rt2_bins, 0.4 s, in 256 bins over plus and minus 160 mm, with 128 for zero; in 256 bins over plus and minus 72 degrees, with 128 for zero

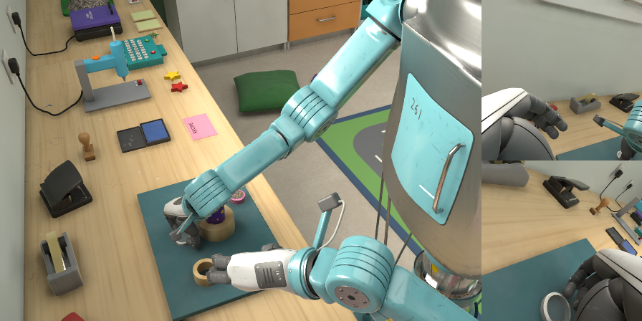R 567 -153 776, 0 0 -100, 50 -86 0, 20, tips 17 21 107, 17 69 108, 6 43 74. L 467 93 977, 6 -77 -64, -100 -8 0, 60, tips 15 -10 125, 21 -85 126, 4 -85 125. Base. Camera 523 552 1536, -11 -77 -62, -98 18 -6

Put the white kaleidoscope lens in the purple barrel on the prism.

0 128 128 140 128 128 129 243 128 131 127 129 125 127 128 128 125 128 128 128 128 128 128 95 128 128 128 128 128 128 128 128 128 128 128 128
